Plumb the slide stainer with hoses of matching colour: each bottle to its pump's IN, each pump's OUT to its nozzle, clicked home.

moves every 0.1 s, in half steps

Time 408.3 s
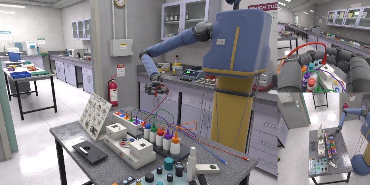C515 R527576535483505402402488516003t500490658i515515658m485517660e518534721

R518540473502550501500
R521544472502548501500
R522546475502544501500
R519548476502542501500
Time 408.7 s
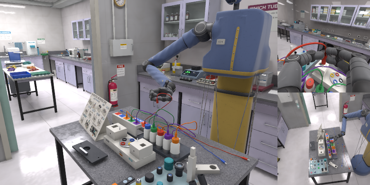C515 R529586529453505412412487546003t500490658i515514658m485517660e525559706

R519550476500540500500
R521552477499540502500e582626405
R519558476502540501500
R519568472502538501500
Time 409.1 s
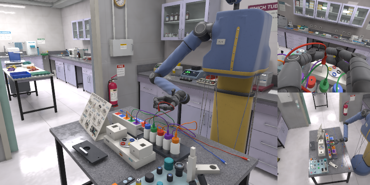C515 R531598525432505427427486567003t500490658i515514658m485517660e542584687

R517576471502536501500
R514576476502524501500e596580439
R509568482503512499500e583560482
R504554488e570544504
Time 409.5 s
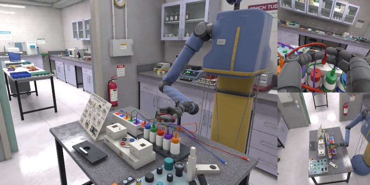C515 R532614520422505437437485576003t500490658i515514658m485517660e561601676

R502540492e543524504
R501526494500500500500t500506497i500499500m500494498
R500518496t500503498i500501501m500496499
R502508496
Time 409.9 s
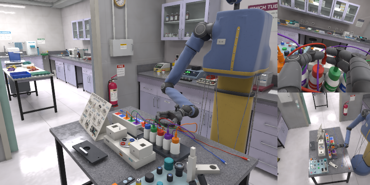C515 R531620519422505437437485576004t500490659i515515658m485517661e567605675

Rt500503498
hold
R504498502
hold
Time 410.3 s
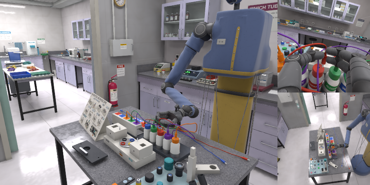C515 R531620519422505437437485576004t500490659i515515659m485517661e567605676

hold
R503496499
hold
R503496499
R503496499
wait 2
R508502493
